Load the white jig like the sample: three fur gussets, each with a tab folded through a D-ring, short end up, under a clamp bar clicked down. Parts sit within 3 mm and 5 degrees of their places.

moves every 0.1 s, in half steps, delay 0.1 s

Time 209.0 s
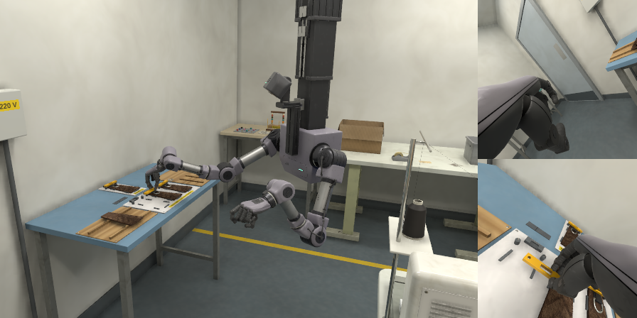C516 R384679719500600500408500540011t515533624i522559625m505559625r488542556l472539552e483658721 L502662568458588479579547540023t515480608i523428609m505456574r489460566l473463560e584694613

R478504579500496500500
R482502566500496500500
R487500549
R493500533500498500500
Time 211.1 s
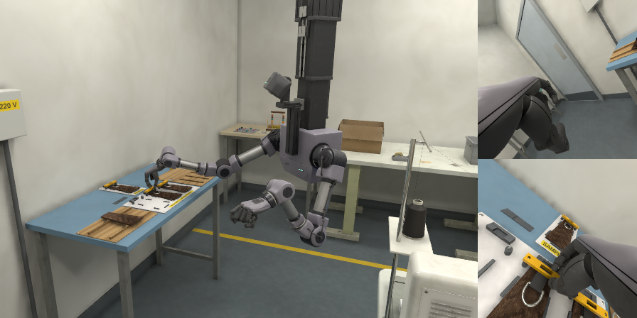C516 R378686738501600498405501533011t515533624i522559625m505559625r488542556l472539551e480658737 L502662568458588479579547540023t515480608i523428609m505456574r489460566l473463560e584694613

R503502501
hold
R501502502
R501502502
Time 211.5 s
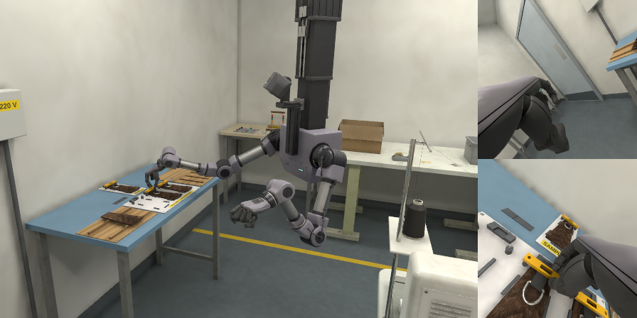C516 R379686738500600498405501533011t515533624i522559625m505559625r488542556l472539551e480659737 L502662568458588479579547540023t515480608i523428609m505456574r489460566l473463560e584694613

R499502503
R500502500
R499502498
R499504498
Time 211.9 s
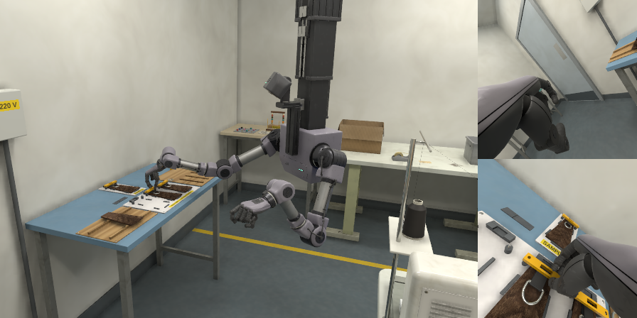C516 R379686739501600498405501533011t515533624i522559625m505559625r488542556l472539551e480658737 L502662568458588479579547540023t515480608i523428609m505456574r489460566l473463560e584694613

hold
R500502500
hold
hold
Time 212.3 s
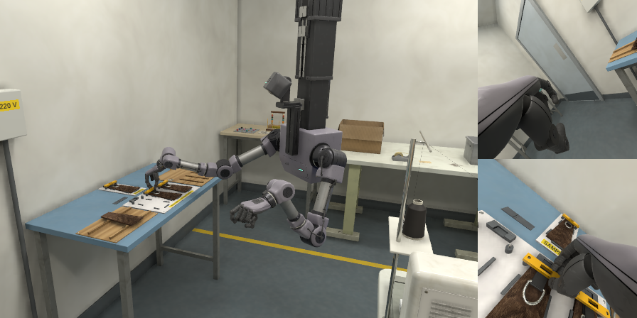C516 R378687739501600498405501533011t515533624i522559625m505559625r488542556l472539551e480659737 L502662568458588479579547540023t515480608i523428609m505456574r489460566l473463560e584694613

hold
Rt504530487i499483493m500485493r500501501l500500501
Rt507545473i498475487m500478487
R502506499t508547470i498474486m500476486l500501500
R502512499t508548470i498473486m500476486
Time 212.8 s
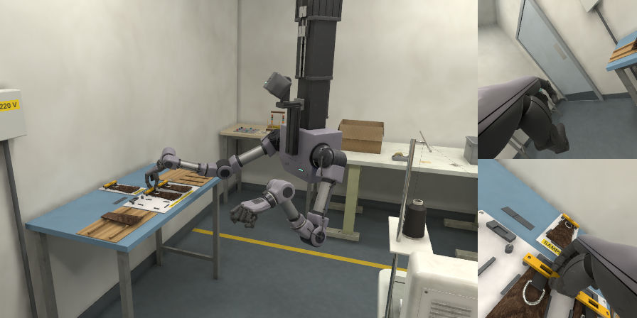C516 R378687739501600498405501533010t515534624i521558625m505558625r488543556l472539552e480659737 L502662568458588479579547540023t515480608i523428609m505456574r489460566l473463560e584694613

R504518498t508547470r500500499
R506524499m500475485
R508530498
R510534497
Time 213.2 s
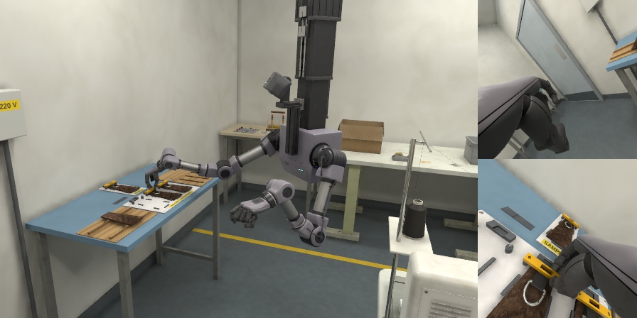C516 R378688739500600498405500533009t514534624i521558625m505558625r488543556l472540551e481660737 L502662568458588479579547540023t515480608i523428609m505456574r489460566l473463560e584694613

R510538497
R512544496
hold
hold
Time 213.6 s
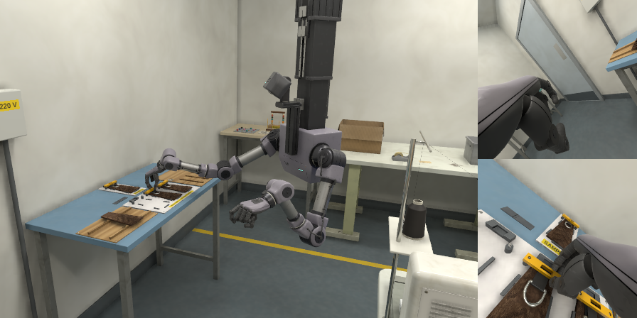C516 R378688739498600498406499533009t514533624i521557624m505557623r488543556l472540551e482661738 L501662568458588479578547540023t515480608i523428609m505456574r489460566l473463560e584694613

hold
R512532496
R510524497
R508516498
R506506499
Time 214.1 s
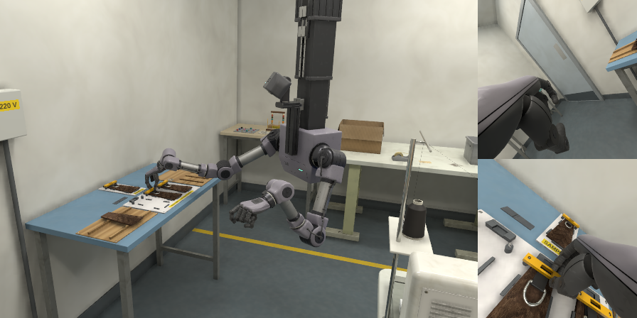C516 R378688739499600498406500533009t514533624i521557624m505557623r488543556l472540551e481660738 L501662568458588479579547540023t515480608i523428609m505456574r489460566l473463560e584694613

R504500498
R502494499
R502494499
hold
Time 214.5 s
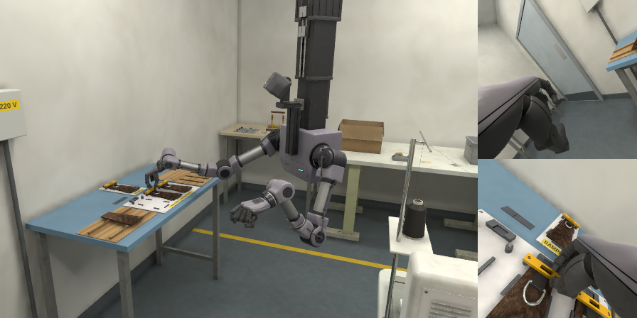C516 R378688739500600498405501533009t514533624i521558625m505557624r488543556l472540551e480659737 L502662568458588479579547540023t515480608i523428609m505456574r489460566l473463560e583694613

hold
Rt504528489i499486495m500487494
Rt500501500i500499500m500499500
Rt500499500i500501500m500501500
hold
Rt500500499i500500499m500500499
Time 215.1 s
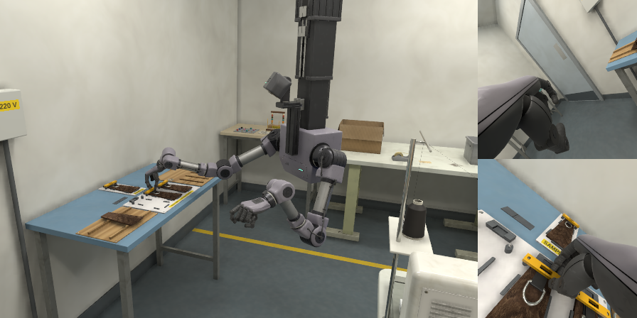C516 R378687739500600498405501533014t514531624i522560625m505560625r488543556l472540551e480659737 L502662568458588479579547540023t515480608i523428609m505456574r489460566l473463560e584694613

Rt500499499i500500499m500500499
Rt500495499i500504499m500503499
Rt500493500i501509500m500509500r500498505l500498504
Rt501494501r500497506l501497505
Rt501498501i500504501m500505501r500497507l501498506
